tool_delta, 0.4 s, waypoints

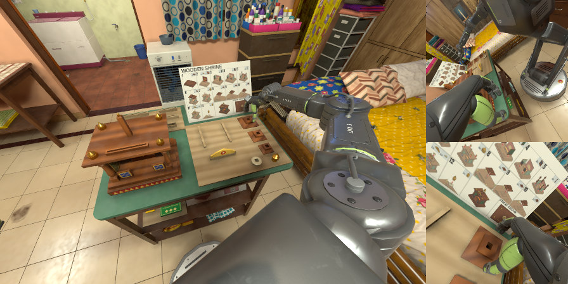R 211 525 680, 0 100 -1, -28 1 96, 81, tips 15 -1 124, 24 95 125, 6 95 125, -10 40 66, -22 39 60. L -434 312 45, 0 100 -2, -94 0 -35, 33, tips 15 -23 124, 24 -71 125, 6 -71 126, -10 -40 66, -21 -39 60. Base. Head -34 48. Camera 1351, 0 74 67, 100 0 0

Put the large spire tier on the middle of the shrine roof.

R500501515499501501476t500512500i500488500m500488500r500500500l500500500 L500500500500500500499t501499500i500501500m500500500r500500500l500500499 B500500500 E501500
